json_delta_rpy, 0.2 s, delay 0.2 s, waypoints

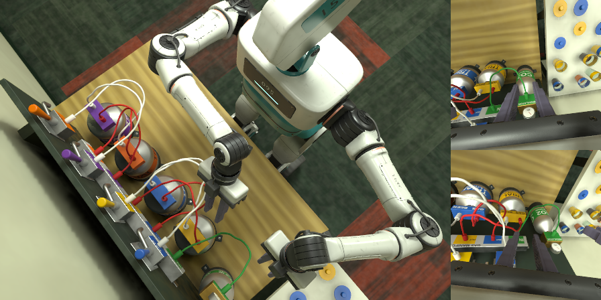R 489 155 410, 45 24 -86, -6 97 24, 32. L 475 357 398, 30 0 -96, 6 100 1, 32. Base. Camera 499 213 1354, -16 -17 -97, -75 67 0

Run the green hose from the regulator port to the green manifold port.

{"right": {"position": {"x": -85.2, "y": 14.5, "z": -5.3}, "rotation": {"roll": 4.6, "pitch": 0.7, "yaw": -2.5}, "grip": 0.62}, "left": {"position": {"x": -69.8, "y": 9.7, "z": 2.7}, "rotation": {"roll": -0.9, "pitch": -2.1, "yaw": 0.9}, "grip": 0.62}}
